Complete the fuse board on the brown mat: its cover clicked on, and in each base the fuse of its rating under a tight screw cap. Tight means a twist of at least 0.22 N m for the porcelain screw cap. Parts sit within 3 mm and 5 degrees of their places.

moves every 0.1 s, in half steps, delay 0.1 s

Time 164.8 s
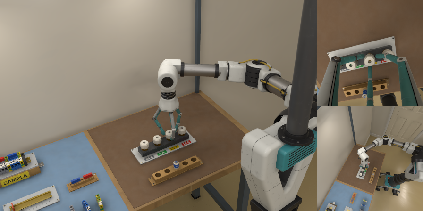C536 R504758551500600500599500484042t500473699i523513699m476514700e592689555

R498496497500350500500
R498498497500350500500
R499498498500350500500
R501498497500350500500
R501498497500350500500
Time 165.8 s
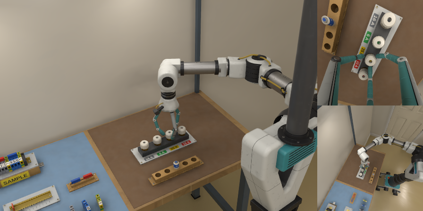C536 R503758551500600500455500589042t500473699i524514699m476514700e592684556

R501498497499358498500
R501498497500398500500
hold
R500496496500482500500
hold
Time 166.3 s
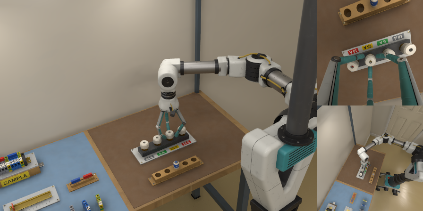C536 R503758551500600500405500532042t500473699i524514699m476514700e592682556

hold
R499498498
Rt500505500i496497500m505497500
R499498498500502500500
R501498497500506500500t500505500i496497500m505497500
R500498496500510500500t500504500i496498500m501499499
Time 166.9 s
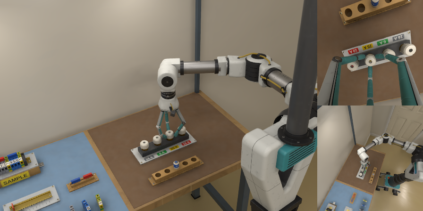C536 R503758551500600500405500532035t500477699i521512699m479512700e592682556

R500498496502522499500t500506499i492496498m509494497
R500498496502540499500t500511496i484491494m517489493
R499498498500570500500t500513495i482490493m520488493
R499498498500604500500t500512496i483491494m518489494
R501498497500628500500
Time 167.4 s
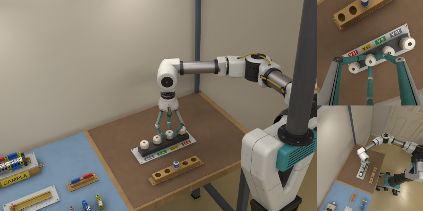C536 R503758551500600500415500552031t500479699i519510699m481512699e592683556

R501498497500640500500i483492494
R501498497500644500500e503518498
R501498497500646500500
R499498498500648500500
R499498498502648499500
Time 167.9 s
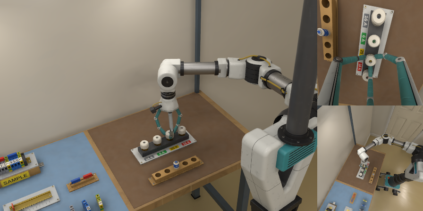C536 R503758551500600499508501600031t500479699i520510699m482512699e592686556

R501498497502646499500i482493494m516488494
R501498497500646500500
R502498499500646500500
R502498499500646500500t500513496i481493494m517488494
R501498497500646500500t500515495i478492492m520487492
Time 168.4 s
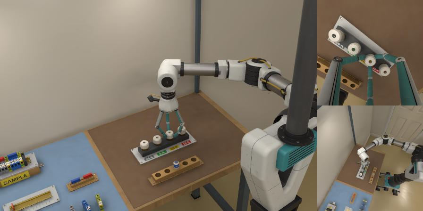C536 R503758551500600499587501550031t500479699i520510699m481511699e592688555

R501498497500646500500t500517494i477490491m523487491
R501498497500646500500t500518494i476489491m524486490
R501498497502646499500
R501498497502646499500m524486491
R501498497500646500500
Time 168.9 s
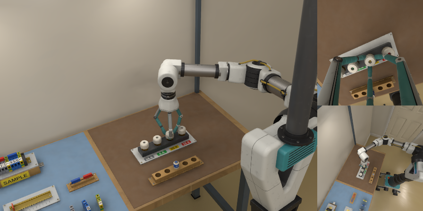C536 R503759551500600500579500439030t500479698i519510699m481510699e592691555

R501498497500646500500t500515496i480491494m521488493
R501498497500646500500t500512497i484493495m517490494
R501498497500646500500
R501498497500648500500
R501498497500648500500e495526492
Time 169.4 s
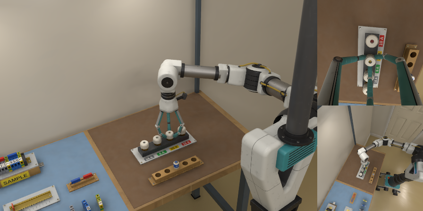C536 R503759551500600500494500400031t500479698i519511699m481511699e592694554

R501498497499646498500t500513496i481493494m518487493
R499498498500620500500t500515496i477496493m518481492
R498498497500576500500t500516495i473500492m518476491
Rt500517494i470504491m516471490
Rt500517495i469507492m514468490
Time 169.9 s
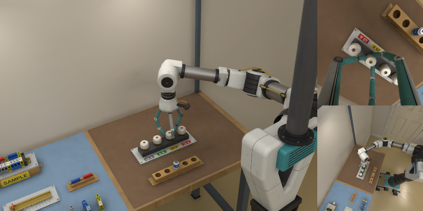C536 R503759551500600500417500445030t500480698i522501698m487518699e592698552

Ri470508492m512467490
Ri471508492m512467490
Rt500513496i480499495m514480493
R497498499500500500500t500505499i493500499m504492499
R497498499500496500500t500500499i501499500m500501500
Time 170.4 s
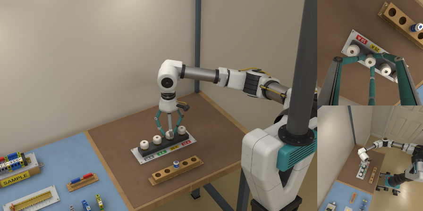C536 R503759551500600500414500449030t500479698i520504698m486518699e592698552

R497498499500494500500t500499500i501500500m499501500
R499498498500490500500t500499500i501501500m498501500
R499498498500482500500t500499500i501501500m497501500
R499498498502468499500t500498500i502502500m497501500
R499498498502436499500t500498500
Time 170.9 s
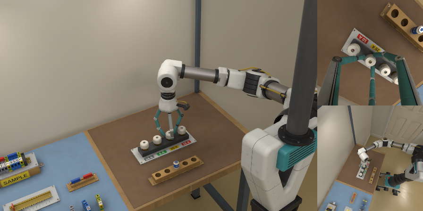C536 R503759551500600500418500442036t500476699i523504699m484520699e591698552

R501498497500406500500
R501498497500384500500i500503500m497498500
R501498497500384500500t500499500i499505500m496496500
R501498497500416500500i499506500m495495500
Rt500498501i500505501
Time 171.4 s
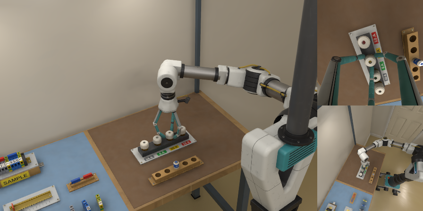C536 R503759551500600500475500403040t500474699i524509699m479517699e592695553

R501496497500484500500m498498500
Rm499499500
hold
R499498498
hold
R499498498500502500500t500505500i495498500m504497500
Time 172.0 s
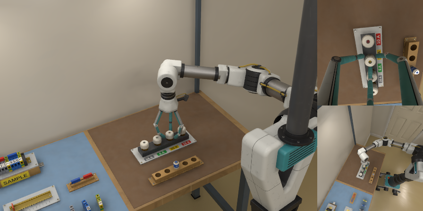C536 R503759551500600500487500401043t500472700i524513700m477514699e592694554

R500498496500504500500
R500498496500506500500t500505500i495498500
R500498496500508500500t500504500i496498500m504498500
R499498498500520500500t500506498i492496497m507496498
R499498498500540500500t500514495i482490493m517490494
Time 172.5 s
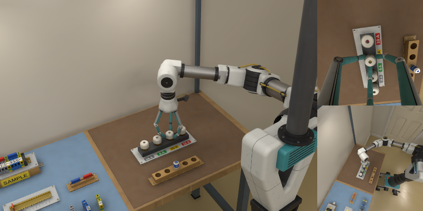C536 R503759551500600500484500401033t500478700i520511700m480512700e592694554

R499498498500568500500t500521492i473485488m526484489
R500498496500594500500t500522492i470485488m527482488
R500496496502590499500t500523492i466487486m526478487
R501496494502560499500i463491486m522475488
Ri463495487m520471488
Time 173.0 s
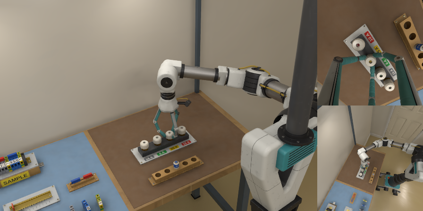C536 R503759551500600500437500423029t500480698i521503699m487518698e592696553

Ri463499487m518468488
Ri463501488m517466488
R498496497i463503487m516465487
Rt500517494i473496491m517477491
Rt500506498i490500498m505491498
Rt500499500i501500500m500501500
Rt500499500i501501500m499501500
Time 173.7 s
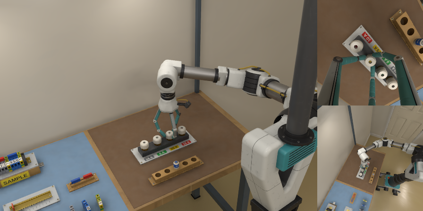C536 R503759551500600500432500426031t500479698i522501699m487518698e591696553

R501492497t500499500i501502500m498501500
R501468497t500499500i501503500m497500500
R502438496501502502500t500495500i504506500m494501500
R508402490503502505500t500487500i508511500m487501500e511452517
R522382482505500508500t500483501i511514501m483502501e527434524
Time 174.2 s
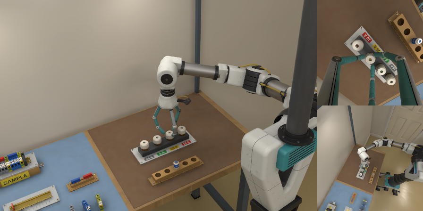C536 R503753551500600500431500427041t500474699i526506699m482520699e591695553

R541378467511500514500i509511501m485502501
R558388454516500521500i505507500m491501500
R564410451516500521500m496500500
R556432458514500519500
R534460472
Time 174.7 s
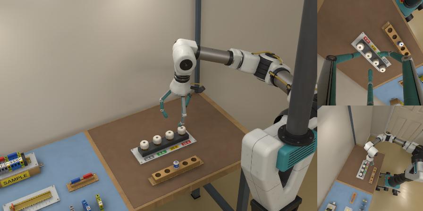C536 R512730544487599510431498427070t500459700i536520699m464521699e602684558

R517480485
hold
hold
R498498497500500500500
hold
